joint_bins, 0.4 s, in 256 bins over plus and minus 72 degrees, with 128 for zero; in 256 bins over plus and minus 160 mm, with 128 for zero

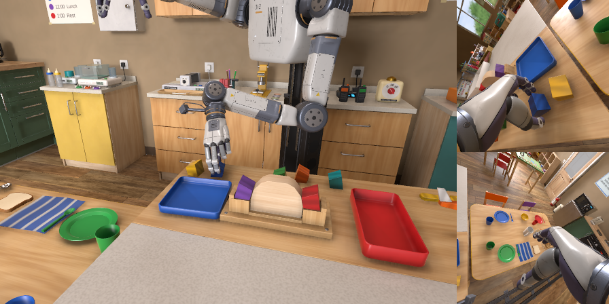R joints 105 15 -83 82 -111 88 -114, 625 7 458, 0 0 -100, 100 0 0, 96, tips 15 -12 123, 21 106 124, 4 106 125, -13 107 122, -28 104 102. L joints 9 7 -31 102 -29 -108 69, 452 185 34, -15 11 -98, -61 -79 0, 60, tips 15 -9 124, 24 -84 126, 6 -84 125, -10 -40 66, -22 -39 60. Torso joints 749. Base. Camera 846 866 400, -50 -78 -38, -84 54 0

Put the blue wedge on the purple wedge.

128 128 128 128 128 128 128 255 128 128 128 128 128 128 128 128 128 128 128 128 128 128 128 128 128 128 127 128 129 129 147 128 127 128 128 129 128 128 128 128 128 128 129 129 128 128 128 128 128 128
